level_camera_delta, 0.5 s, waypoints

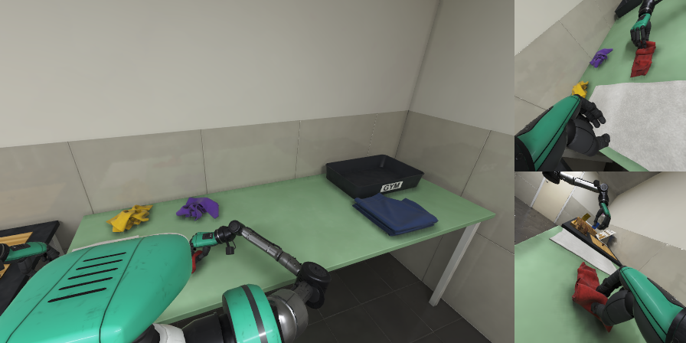R -249 738 696, -44 90 -5, -89 -44 -8, 7, tips 17 34 124, 21 56 127, 5 55 126, -13 48 122, -27 49 109. L -660 626 537, 3 100 8, -42 9 -90, 19, tips 15 -30 124, 21 -64 125, 4 -64 126, -13 -64 121, -28 -66 109. Base. Camera 774, 0 45 89, 100 -1 0

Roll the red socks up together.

R479467495506494461493t504537482i498474489m500485493r500498499l500500500 L500500500t500500500i500500500m500500500 B500500500
